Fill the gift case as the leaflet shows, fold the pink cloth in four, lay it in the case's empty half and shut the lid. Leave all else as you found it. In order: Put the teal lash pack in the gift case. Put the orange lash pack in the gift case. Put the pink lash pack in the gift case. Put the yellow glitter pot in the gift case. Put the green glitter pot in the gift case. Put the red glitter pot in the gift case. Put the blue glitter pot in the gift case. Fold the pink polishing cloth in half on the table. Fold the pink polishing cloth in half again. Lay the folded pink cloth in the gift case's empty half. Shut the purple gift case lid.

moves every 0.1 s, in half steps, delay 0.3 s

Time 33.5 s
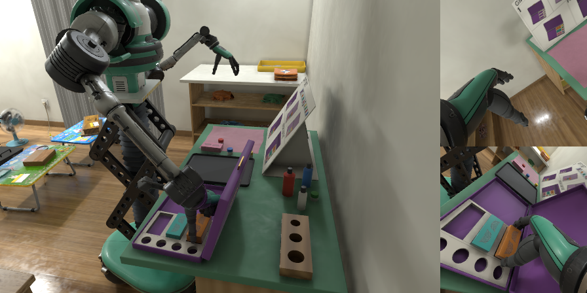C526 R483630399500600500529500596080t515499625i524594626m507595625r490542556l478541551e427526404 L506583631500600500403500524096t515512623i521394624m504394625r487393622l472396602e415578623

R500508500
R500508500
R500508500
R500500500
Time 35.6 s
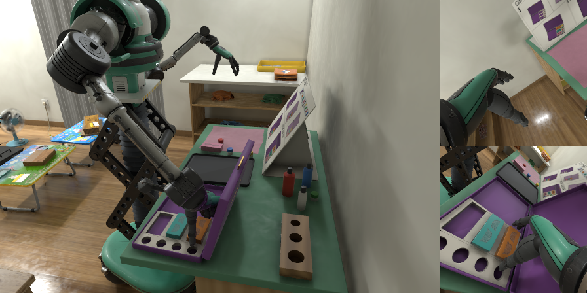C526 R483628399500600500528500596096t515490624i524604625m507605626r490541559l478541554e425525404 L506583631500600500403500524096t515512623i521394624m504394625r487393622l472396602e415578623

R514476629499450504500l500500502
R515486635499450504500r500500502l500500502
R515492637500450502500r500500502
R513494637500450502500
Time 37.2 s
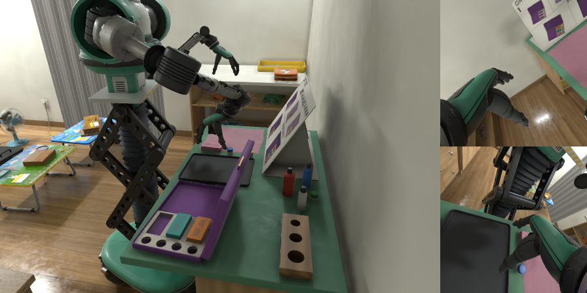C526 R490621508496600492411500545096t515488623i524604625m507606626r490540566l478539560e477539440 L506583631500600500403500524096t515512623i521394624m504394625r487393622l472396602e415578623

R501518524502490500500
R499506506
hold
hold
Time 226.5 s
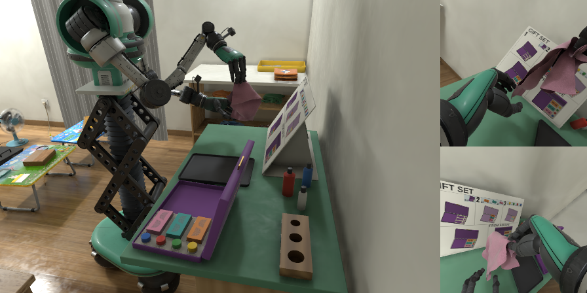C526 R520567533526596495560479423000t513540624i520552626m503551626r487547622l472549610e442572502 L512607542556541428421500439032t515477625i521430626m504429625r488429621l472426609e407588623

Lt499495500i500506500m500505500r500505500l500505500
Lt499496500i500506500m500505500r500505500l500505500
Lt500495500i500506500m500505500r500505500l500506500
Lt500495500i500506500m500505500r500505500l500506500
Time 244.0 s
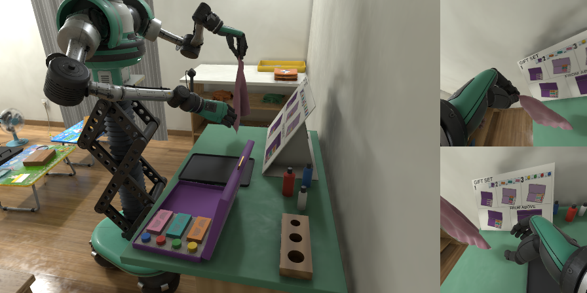C526 R500598513531565570593497463041t515519625i521574625m504575626r487575622l472577609e398548437 L521550557526597498405525481000t513459625i521450626m504450626r487453622l473451610e466549626

R485506540509536493500 L504502466498472498500e541390481
R491508541507534493500 L507502475500470498500e533384476
R494506544507534495500 L508500473500470500500e521396460
R500506546509534495500 L506502470500470502500e511414447
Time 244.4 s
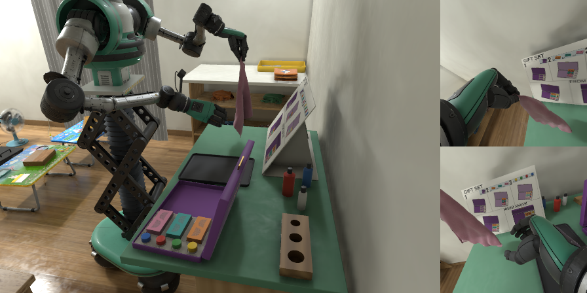C526 R495599520551558563579495439041t515519625i521574625m504575626r487575622l472577609e389564448 L522550550526596503411525461000t513459625i521450626m504450626r487453622l473451610e472536618

R506506547509534493500 L506502469498472500500e501434442
R512504548509534493500 L506498469498472500500e494448437
R514504550507532495500 L506500470500474500500e490460436
R514504548507530495500 L506502472500476500500e488472438
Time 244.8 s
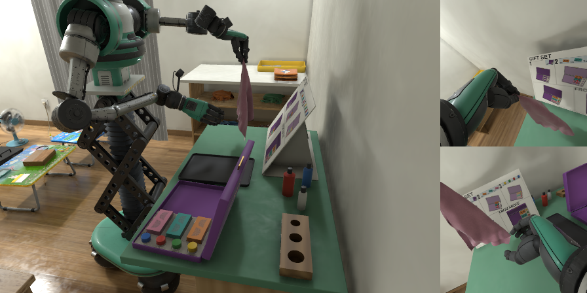C526 R495600529569552551561496421041t515519625i521574625m504575626r487575622l472577609e386580468 L523551544525596509423526442000t513459625i521450626m504450626r487453622l473451610e475517608

R511504540507526495500 L505502478500480500500e488484450
R510498530504520497500e524512549 L502498482500486500500e489486462
R506500519502512498500e519500523 L501498490500492500500e493492479
hold
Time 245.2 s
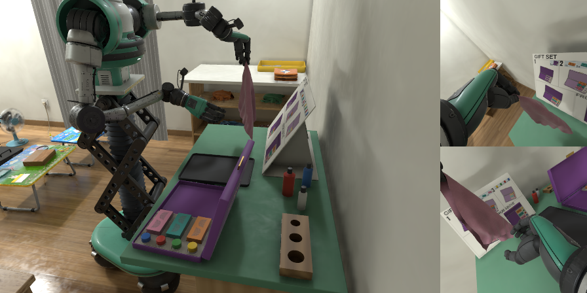C526 R498600539581546536541499409041t515519625i521574625m504575626r487575622l472577609e388588489 L524552538524596514435526428000t513459625i521450626m504450626r487453622l473451610e473510595

hold
hold
hold
hold
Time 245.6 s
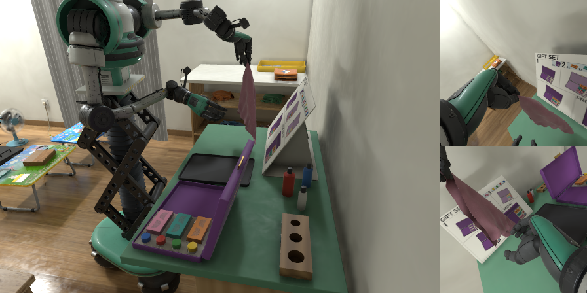C526 R499600542584544530534500406041t515519625i521574625m504575626r487575622l472577609e391588492 L525552536523596515439526425000t513459625i521450626m504450626r487453622l473451610e472509592

hold
hold
hold
hold
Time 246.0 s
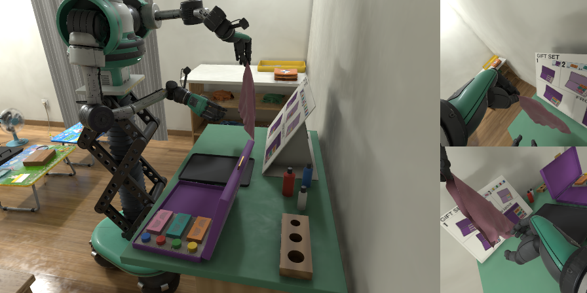C526 R499600542584544530534500406041t515519625i521574625m504575626r487575622l472577609e391588492 L525551536523596515439526425000t513459625i521450626m504450626r487453622l473451610e472509592

hold
hold
hold
hold
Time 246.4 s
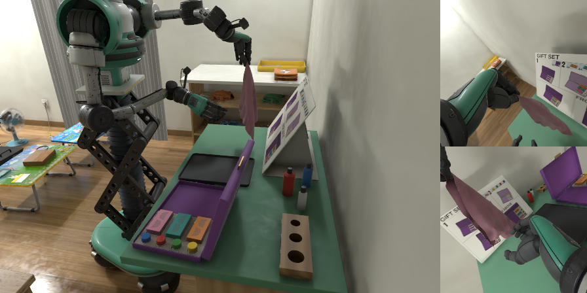C526 R499600542584544530534500406041t515519625i521574625m504575626r487575622l472577609e391588492 L525551536523596515439526425000t513459625i521450626m504450626r487453622l473451610e472509592

hold
hold
hold
hold
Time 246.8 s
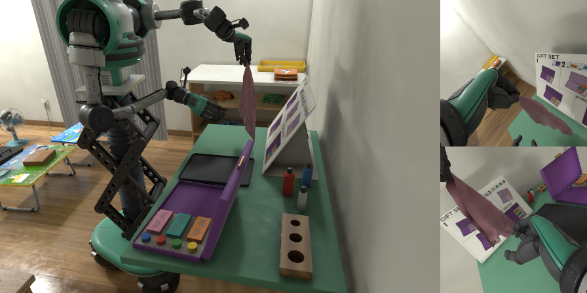C526 R499600542584544530534500406041t515519625i521574625m504575626r487575622l472577609e391588492 L525551536523596515439526425000t513459625i521450626m504450626r487453622l473451610e472509592

hold
hold
hold
hold
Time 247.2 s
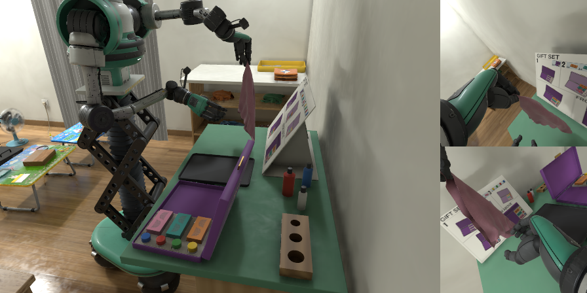C526 R499600542584544530534500406041t515519625i521574625m504575626r487575622l472577609e391588492 L525551536523596515439526425000t513459625i521450626m504450626r487453622l473451610e472509592

hold
hold
hold
hold
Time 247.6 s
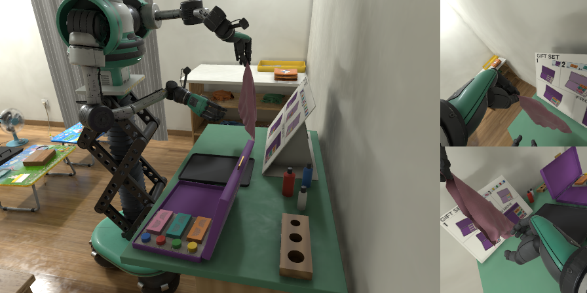C526 R499600542584544530534500406041t515519625i521574625m504575626r487575622l472577609e391588492 L525551536523596515439526425000t513459625i521450626m504450626r487453622l473451610e472509592

hold
hold
hold
hold
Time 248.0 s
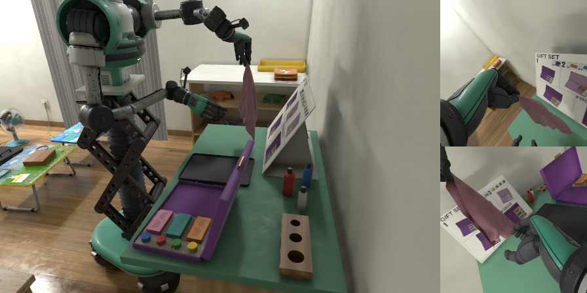C526 R499600542584544530534500406041t515519625i521574625m504575626r487575622l472577609e391588492 L525551536523596515439526425000t513459625i521450626m504450626r487453622l473451610e472509592

hold
hold
hold
hold
hold
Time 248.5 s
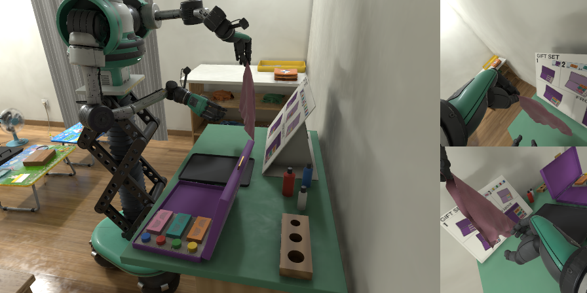C526 R499600542584544530534500406041t515519625i521574625m504575626r487575622l472577609e391588492 L525551536523596515439526425000t513459625i521450626m504450626r487453622l473451610e472509592

hold
hold
hold
hold
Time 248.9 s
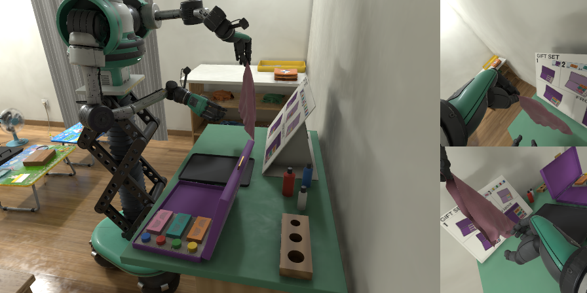C526 R499600542584544530534500406041t515519625i521574625m504575626r487575622l472577609e391588492 L525551536523596515439526425000t513459625i521450626m504450626r487453622l473451610e472509592

hold
hold
hold
hold
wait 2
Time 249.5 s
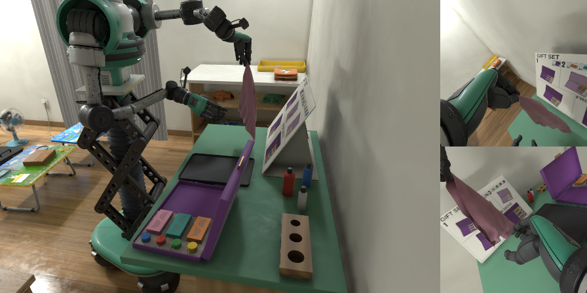C526 R499600542584544530534500406041t515519625i521574625m504575626r487575622l472577609e391588492 L525551536523596515439526425000t513459625i521450626m504450626r487453622l473451610e472509592

hold
hold
hold
hold
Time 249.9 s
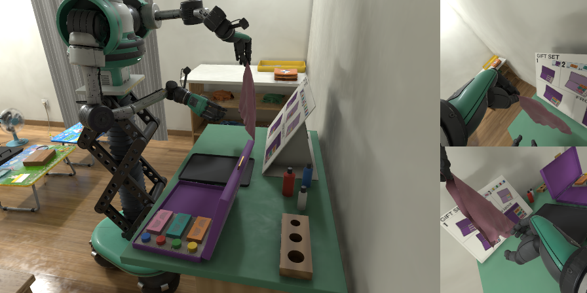C526 R499600542584544530534500406041t515519625i521574625m504575626r487575622l472577609e391588492 L525551536523596515439526425000t513459625i521450626m504450626r487453622l473451610e472509592

hold
hold
hold
hold
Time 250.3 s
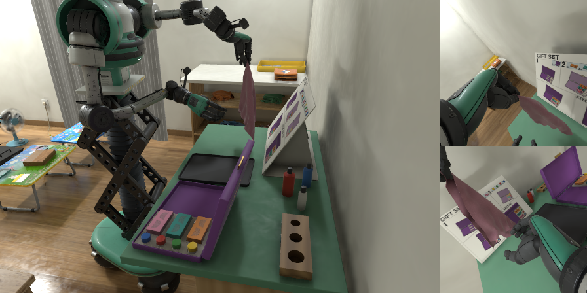C526 R499600542584544530534500406041t515519625i521574625m504575626r487575622l472577609e391588492 L525551536523596515439526425000t513459625i521450626m504450626r487453622l473451610e472509592

hold
hold
hold
hold
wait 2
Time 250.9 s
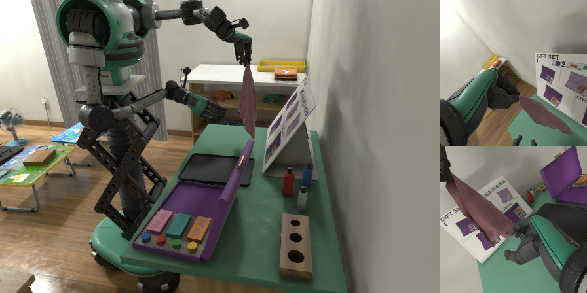C526 R499600542584544530534500406041t515519625i521574625m504575626r487575622l472577609e391588492 L525551536523596515439526425000t513459625i521450626m504450626r487453622l473451610e472509592

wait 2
R520504515500508500500t500506500i500495500m500494500r500495500l500495500
R541508527500518500500
R550508537500522500500t500506500i500495500m500494500r500495500l500495500
R550510535500522500500t500502500i500499500m500499500r500496500l500496500
R543510526500516500500t500507498i500496499m500498499e559492546 L500500500
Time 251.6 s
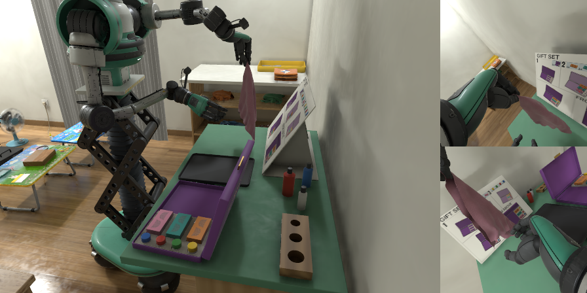C526 R502601543586544527530500405034t515522625i521572625m504571626r487572622l472574609e395589499 L524551536523596515439526425000t513459625i521450626m504450626r487453622l473451610e472509592

R532508514500510500500t500502500i500499500e557492513
R528510506t500506499i500497500m500497500e549492496
R526512503502500502500t501509498i500495499m500497500r500495500l500495500e541492491
R526512503t500498500i500499500m500500501r501500500l501500500e533492496
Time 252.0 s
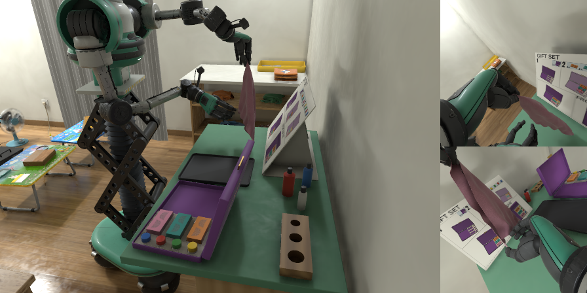C526 R513603550589544515516499401024t515528624i521567625m504567625r487567622l472569609e407588509 L525551537523596515439526425000t513459625i521450626m504450626r487453622l473451610e472509592

R524512503m500501500r500501500
R516506502l500502500
hold
Ri500501500
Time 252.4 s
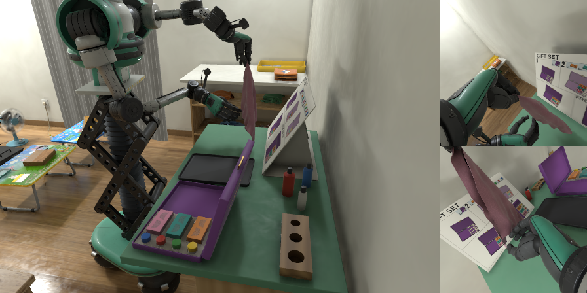C526 R518606550589544514515500401019t515531623i521565625m504565625r488565622l473567609e414586509 L525551536523596515439526425000t513459625i521450626m504450626r487453622l473451610e472509592

hold
hold
hold
hold
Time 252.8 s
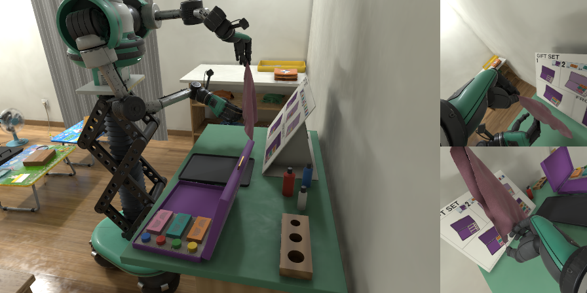C526 R520606550589544514516500401024t515527624i521566625m504566625r487567622l472568609e415586509 L525551536523596515439526425000t513459625i521450626m504450626r487453622l473451610e472509592

hold
hold
hold
hold
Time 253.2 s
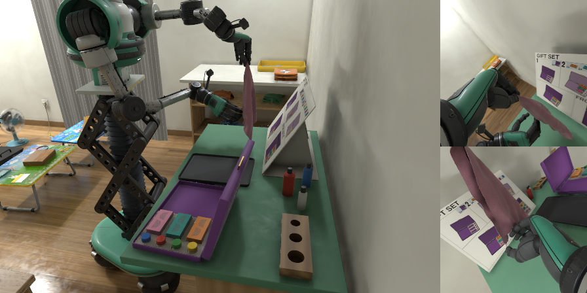C526 R520606550588544514516500401024t515527624i521566625m504566625r487567622l472568609e414586509 L525552536523596515439526425000t513459625i521450626m504450626r487453622l473451610e472509592

hold
hold
hold
hold
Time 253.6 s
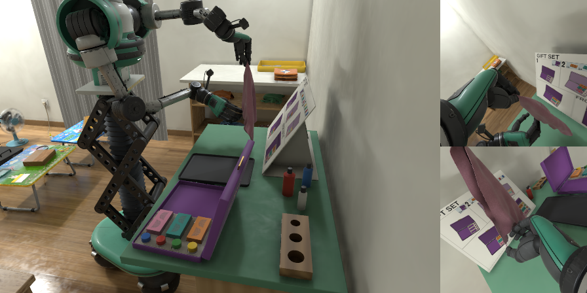C526 R520606550588544514516500401024t515527624i521566625m504566625r487567622l472568609e414586509 L525551536523596515439526425000t513459625i521450626m504450626r487453622l473451610e472509592

hold
hold
hold
hold
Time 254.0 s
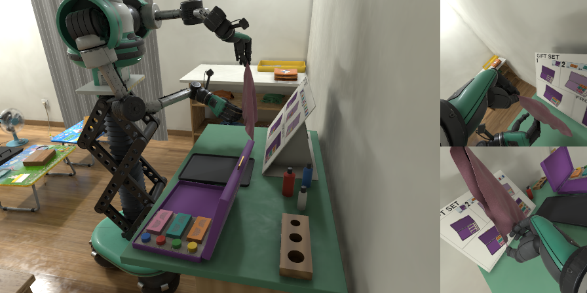C526 R520606550588544514516500401024t515527624i521566625m504566625r487567622l472568609e414586509 L525551536523596515439526425000t513459625i521450626m504450626r487453622l473451610e472509592

hold
hold
hold
hold
hold
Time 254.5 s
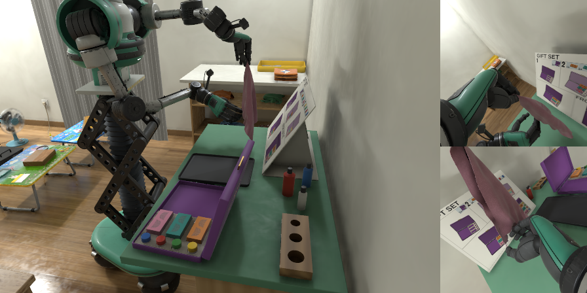C526 R520606550588544514516500401024t515527624i521566625m504566625r487567622l472568609e414586509 L525551536523596515439526425000t513459625i521450626m504450626r487453622l473451610e472509592

hold
hold
hold
hold
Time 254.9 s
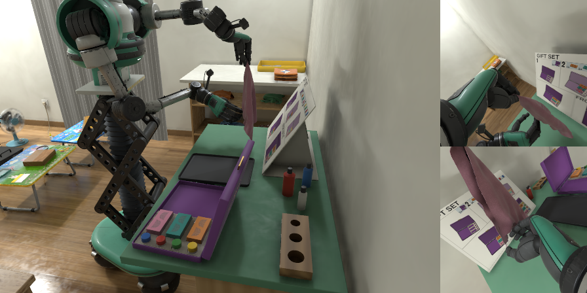C526 R520606550588544514516500401024t515527624i521566625m504566625r487567622l472568609e414586509 L525551536523596515439526425000t513459625i521450626m504450626r487453622l473451610e472509592

hold
R499500508500506500500
R502500516500512500500e521492523
R510500519500512500500e533486524
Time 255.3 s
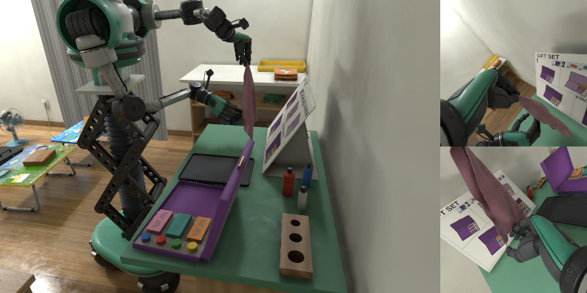C526 R520606550588544514516500401024t515527624i521566625m504566625r487567622l472568609e414586509 L525551536523596515439526425000t513459625i521450626m504450626r487453622l473451610e472509592

R514500514500510500500e532486520
R511500507
hold
hold
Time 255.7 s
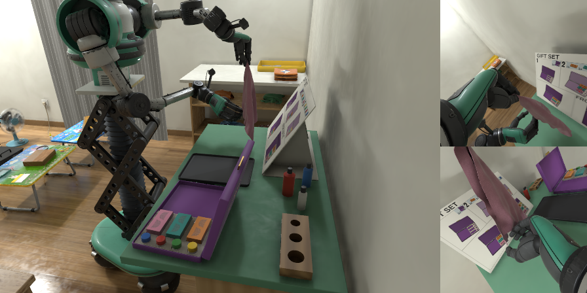C526 R521606553590544507508500400024t515527624i521566625m504566625r487567622l472568609e420583514 L525551536523596515439526425000t513459625i521450626m504450626r487453622l473451610e472509592

hold
hold
hold
hold
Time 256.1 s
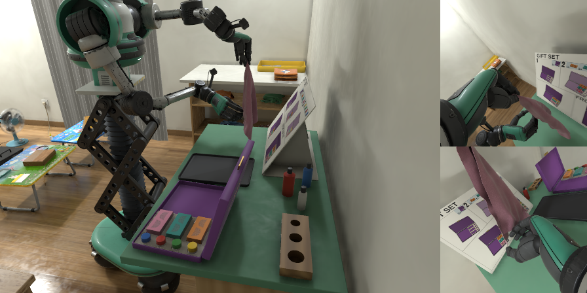C526 R522606554589544506507500400024t515527624i521566625m504566625r487567622l472568609e421583514 L524551536523596515439526425000t513459625i521450626m504450626r487453622l473451610e472509592

hold
hold
hold
hold
hold
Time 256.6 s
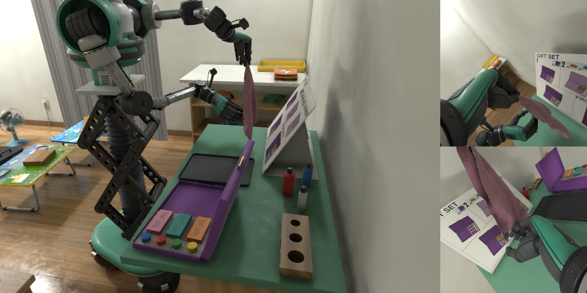C526 R522606554589544506507500400024t515527624i521566625m504566625r487567622l472568609e421583514 L525552536523596515439526425000t513459625i521450626m504450626r487453622l473451610e472509592

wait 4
R506498503t500502500i500498500m500498500r500497500l500497500
R513496506t500504500i500496500m500495500r500495500l500495500e520492501
R520494505i500496500r500495500l500495500e526488499
R520496503t500503500i500496500m500495500r500495500l500494500e524488499
R516496502t500503500i500496500m500495500r500495500l500494500e522490499
R512498502t500503500i500495500m500495500r500495500l500494500e519492496
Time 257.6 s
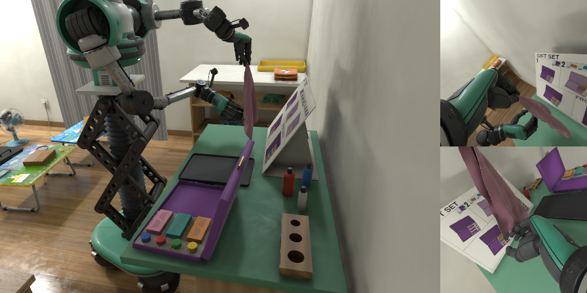C526 R524606554590544506507500400018t515530624i521564625m504563625r487563622l472565609e424582515 L524551536523596515439526425000t513459625i521450626m504450626r487453622l473451610e472509592

Rt500503500i500495500m500495500r500495500l501494500e515494496
R502498500t500503500i500495500m500495500r500495500l501494500
Rt500504500i500495500m500495500r500495500l500494500
Rt500504500i500495500m500495500r500494500l500495500
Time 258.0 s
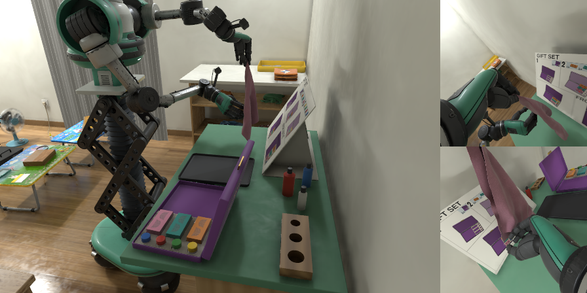C526 R527605555590544506507500400009t515534624i521558625m504557625r487557622l472557609e428580514 L525552536523596515439526425000t513459625i521450626m504450626r487453622l473451610e472509592

Rt500504500i500495500m500495500r500494500
Rt500504500i500494499m500495500
Rt500504501
Rt500505500
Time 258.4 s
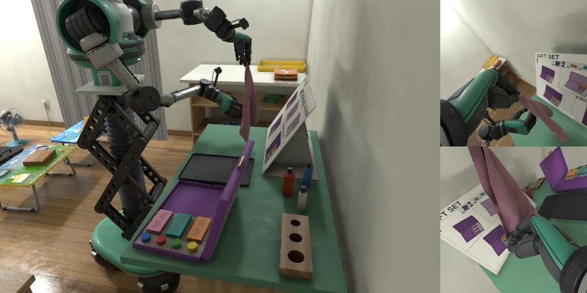C526 R527605555589544506507500400000t515538624i521552626m504550625r487550622l472550610e428580514 L525551536523596515439526425000t513459625i521450626m504450626r487453622l473451610e472509592

Rt500507500i500497499
Rt500507499i500498499
Rt501509496i499495498m500498498
Rt501517494i498491496m501496497
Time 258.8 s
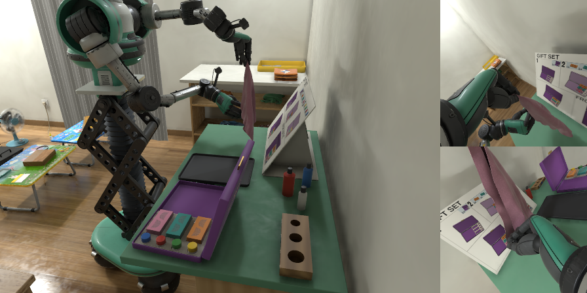C526 R527605555589544506507500400000t515540626i521550626m504547626r487547622l472549610e428580514 L525551536523596515439526425000t513459625i521450626m504450626r487453622l473451610e472509592

Rt502523492i498488495m501494497
hold
hold
hold
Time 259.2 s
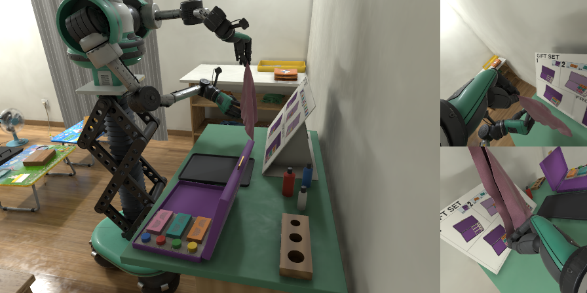C526 R527605555589544506507500400000t514541625i521548625m504547625r487547622l472549610e428580514 L525551536523596515439526425000t513459625i521450626m504450626r487453622l473451610e472509592

hold
hold
hold
hold
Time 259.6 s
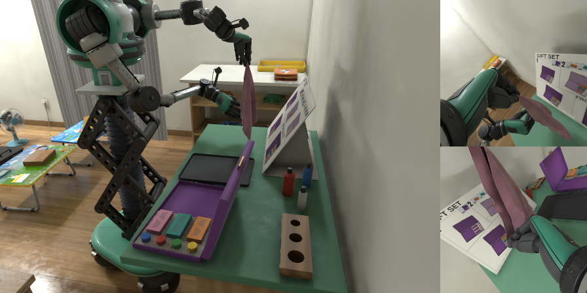C526 R527605555589544506507500400000t513542626i520548625m504547626r487547622l472549610e428580514 L525551536523596515439526425000t513459625i521450626m504450626r487453622l473451610e472509592

hold
hold
hold
hold
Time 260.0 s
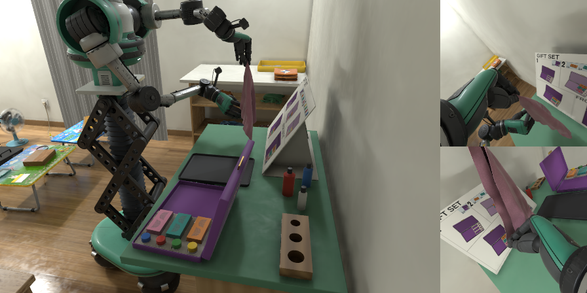C526 R527605555589544506507500400000t513542626i520548625m504547626r487547622l472549610e428580514 L525551536523596515439526425000t513459625i521450626m504450626r487453622l473451610e472509592

hold
hold
hold
hold
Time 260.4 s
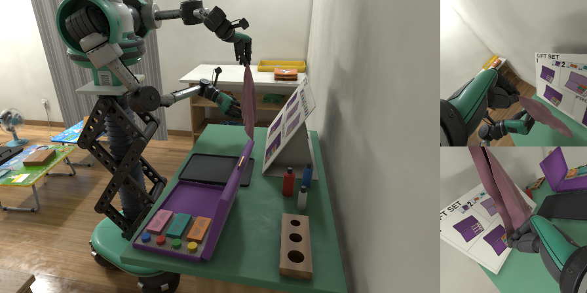C526 R527605555589544506507500400000t513542626i520549625m504547626r487547622l472549610e428580514 L525551536523596515439526425000t513459625i521450626m504450626r487453622l473451610e472509592

hold
hold
hold
hold
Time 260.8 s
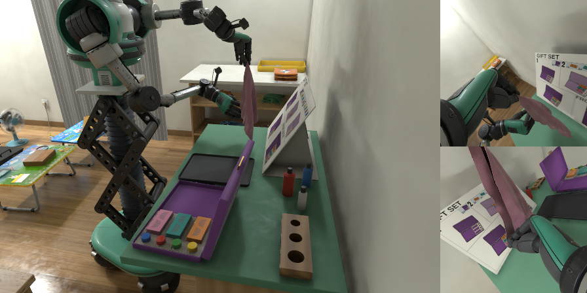C526 R527605555589544506507500400000t513542626i520549625m504547626r487547622l472549610e428580514 L525551536523596515439526425000t513459625i521450626m504450626r487453622l473451610e472509592

hold
hold
hold
hold
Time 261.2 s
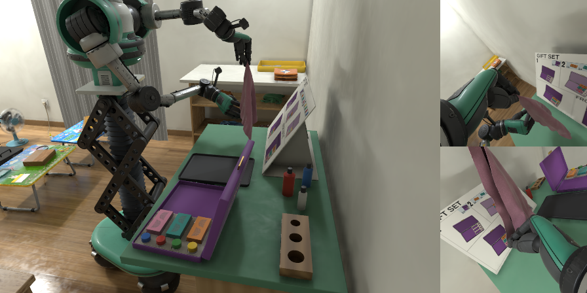C526 R527605555589544506507500400000t513542626i520549625m504547626r487547622l472549610e428580514 L525551536523596515439526425000t513459625i521450626m504450626r487453622l473451610e472509592

hold
hold
hold
hold
hold
